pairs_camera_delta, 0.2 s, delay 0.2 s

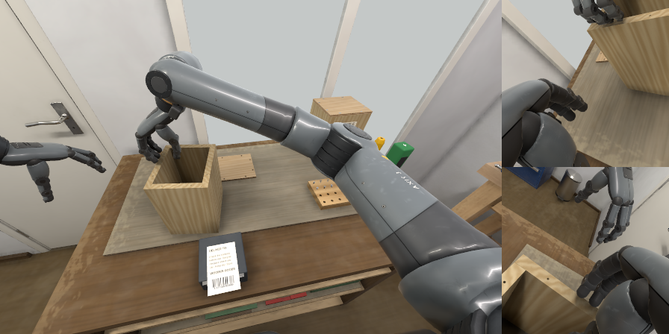R -230 -31 495, 7 73 68, -100 8 2, 40, tips 17 18 123, 26 75 125, 6 75 125, -15 75 121. L -451 36 473, 0 73 69, -50 59 -63, 96, tips 17 13 122, 29 -106 123, 6 -107 125, -18 -107 121. Base. Head -8 43. Camera 575, 0 -73 -68

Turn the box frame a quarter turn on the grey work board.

R: position x=+83 y=+5 z=-4 rotation rx=-0.5 ry=-1.9 rz=+1.1 grip=-1 thumb thumb_x=+0 thumb_y=+0 thumb_z=+0 index index_x=+0 index_y=+0 index_z=+0 middle middle_x=+0 middle_y=-1 middle_z=+0 ring ring_x=+0 ring_y=+0 ring_z=+0 | L: position x=+1 y=-1 z=+0 rotation rx=+0.0 ry=-0.1 rz=+0.1 thumb thumb_x=+0 thumb_y=+0 thumb_z=+0 index index_x=+0 index_y=+0 index_z=+1 middle middle_x=+0 middle_y=+0 middle_z=+1 ring ring_x=+0 ring_y=+1 ring_z=+0 | base forward=+0 left=+0 turn_left=+0.0
